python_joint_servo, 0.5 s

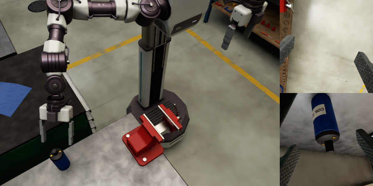R joints 59 116 -82 93 -34 -2 113, 283 -775 149, 47 -39 -79, 64 77 0, 96. L joints 158 -12 -135 81 -26 74 -159, 438 -77 428, 0 0 -100, 0 100 0, 104. Torso joints 792. Camera 774 -730 950, -50 35 -79, 56 83 1
right.servo_j([1.027, 2.032, -1.435, 1.624, -0.585, -0.037, 1.974])
right.gripper.move(0.096)
left.servo_j([2.766, -0.208, -2.358, 1.419, -0.448, 1.286, -2.776])
left.gripper.move(0.104)
torso.move(0.792)

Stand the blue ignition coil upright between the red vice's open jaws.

right.servo_j([1.026, 1.853, -1.551, 1.415, -0.467, -0.023, 1.954])
right.gripper.move(0.072)
left.servo_j([2.768, -0.205, -2.356, 1.423, -0.448, 1.284, -2.776])
